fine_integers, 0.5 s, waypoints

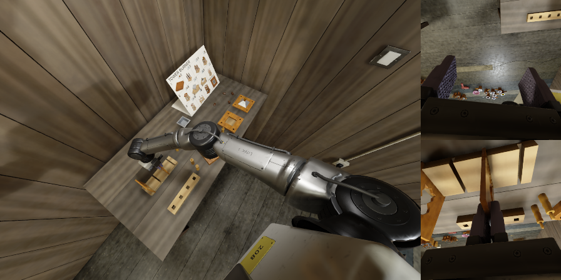R 553 28 924, -21 -6 -98, 29 -96 0, 5. L 352 380 1466, 0 0 -100, 0 -100 0, 94. Base. Head -40 63. Camera 208 -41 1647, 35 -29 -89, -65 -76 0
55299,2837,92377,30603,4513,-3362,514,35185,38024,146648,31412,-3,-4,9400,0,0,0,-7012,10979

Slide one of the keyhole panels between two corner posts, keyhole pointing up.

54734,-84,102950,30806,3848,-3384,43,35182,38027,146649,31413,-3,-4,9400,-3,4,-1,-6997,10978
